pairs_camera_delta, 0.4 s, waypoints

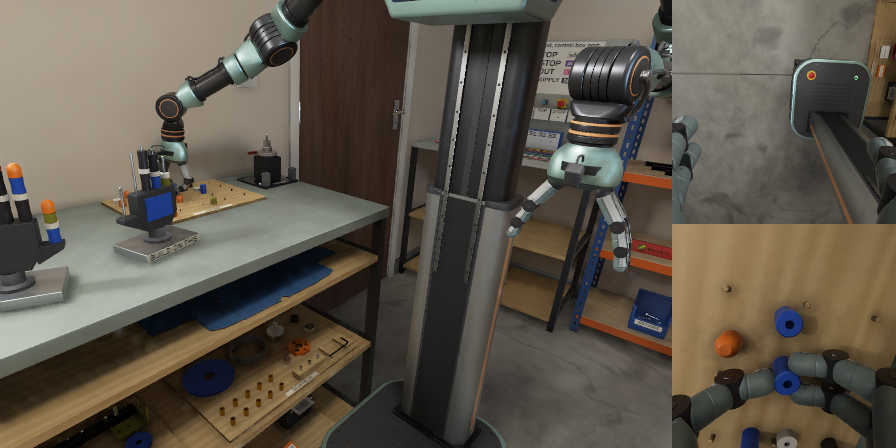R -461 -95 1161, -13 91 39, -90 -28 35, 7, tips 0 -14 129, 12 11 131, -12 11 131. L 340 28 606, -4 93 36, -73 -27 62, 126, tips 0 75 145, 12 -74 147, -12 -74 147. Base. Camera 1226, 4 -93 -36

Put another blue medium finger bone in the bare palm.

R: position x=+9 y=-32 z=-58 rotation rx=+0.1 ry=-1.7 rz=-0.6 grip=-7 thumb thumb_x=+0 thumb_y=+6 thumb_z=-4 index index_x=+0 index_y=-6 index_z=-4 middle middle_x=+0 middle_y=-6 middle_z=-3 | L: position x=+0 y=+0 z=+0 | base forward=+0 left=+0 turn_left=+0.0
